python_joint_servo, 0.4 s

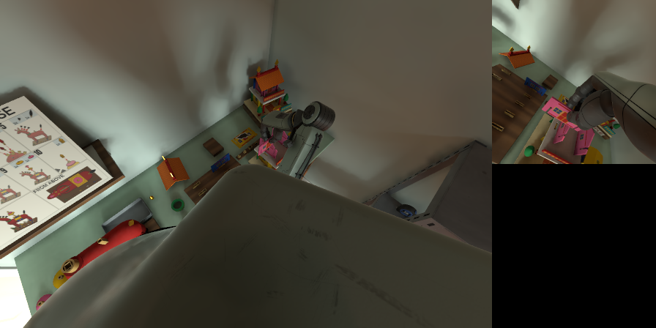R joints 97 26 106 43 -112 -50, 158 -523 289, 7 -2 -100, 92 -39 7, 0, tips 20 46 148, 31 64 150, 8 65 149, -14 52 67. Torso joints 675. Base. Head -66 61. Camera 57 -60 909, 20 -44 -87, -91 -41 0
arm.servo_j([1.690, 0.449, 1.846, 0.748, -1.947, -0.878])
arm.gripper.move(0.000)
arm.move_thumb(0.020, 0.046, 0.148)
arm.move_index(0.031, 0.064, 0.150)
arm.move_middle(0.008, 0.065, 0.149)
arm.move_ring(-0.014, 0.052, 0.067)
torso.move(0.675)
base.move(0.000, 0.000, 0.000)
head.move(-1.152, 1.063)

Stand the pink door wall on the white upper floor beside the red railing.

arm.servo_j([1.749, 0.591, 1.542, 0.736, -1.850, -1.034])
arm.move_thumb(0.021, 0.059, 0.144)
arm.move_index(0.029, 0.059, 0.147)
arm.move_middle(0.007, 0.059, 0.146)
